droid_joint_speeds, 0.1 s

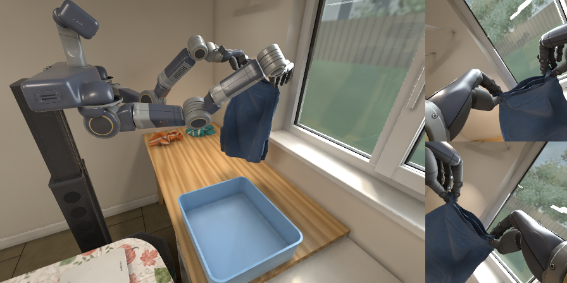R joints 14 92 35 42 26 -90 -48, 710 -306 1389, 45 40 -80, 70 40 59, 0, tips 17 36 125, 22 52 126, 6 49 125, -12 47 122, -28 49 109. L joints -49 92 10 40 -58 -71 39, 658 -163 1415, 60 -1 -80, -80 -12 -59, 0, tips 13 -39 125, 24 -51 126, 7 -52 127, -12 -47 121, -28 -49 109. Torso joints 692. Base. Camera 116 -904 1542, 41 79 -46, 89 -46 0

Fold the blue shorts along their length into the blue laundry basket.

[0.00, 0.01, 0.00, -0.03, 0.00, 0.02, 0.00, 1.00, 0.000, 0.000, 0.000, 0.000, 0.000, 0.000, 0.000, 0.000, 0.000, 0.000, 0.000, 0.000, 0.000, 0.000, 0.000, 0.01, 0.00, 0.01, -0.01, 0.00, 0.01, 0.00, 0.99, 0.000, 0.000, 0.000, 0.000, 0.000, 0.000, 0.000, 0.000, 0.000, 0.000, 0.000, 0.000, 0.000, 0.000, 0.000, 0.000, 0.034, -0.002, -0.58]
